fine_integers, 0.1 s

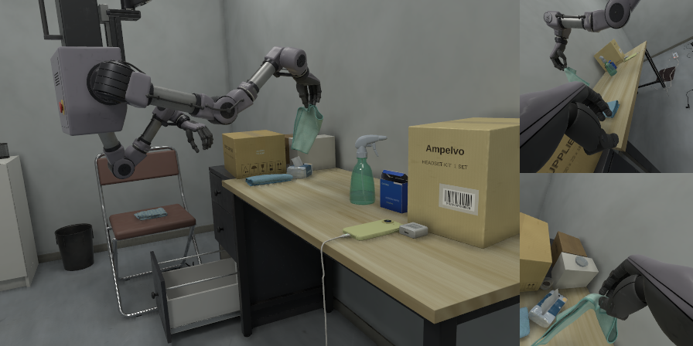R 762 -177 1061, 21 12 -97, 84 49 24, 2, tips 15 41 122, 21 57 125, 5 58 124, -11 53 121, -30 54 109. L 439 151 901, 13 -28 -95, -42 85 -31, 32, tips 15 -23 124, 23 -70 126, 5 -70 125, -13 -71 122, -33 -71 109. Base. Camera -217 -1415 1108, 51 84 -19, 85 -52 -6
76210,-17667,106081,14962,26033,3192,162,1526,4071,12229,2129,5672,12497,500,5794,12441,-1134,5349,12150,-2958,5424,10910,43877,15073,90067,-6910,29572,-4682,3183,1520,-2339,12428,2254,-7009,12558,500,-7035,12512,-1291,-7105,12203,-3311,-7112,10935,0,0,0

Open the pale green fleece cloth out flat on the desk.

76214,-17683,106089,14961,26033,3192,0,1591,4866,11930,2035,5030,12274,500,5668,12371,-1142,5336,12147,-2977,5416,10912,43902,15074,90097,-6909,29572,-4684,3199,1526,-2317,12429,2297,-7010,12557,500,-7041,12508,-1337,-7106,12201,-3290,-7133,10935,-15,-9,-1
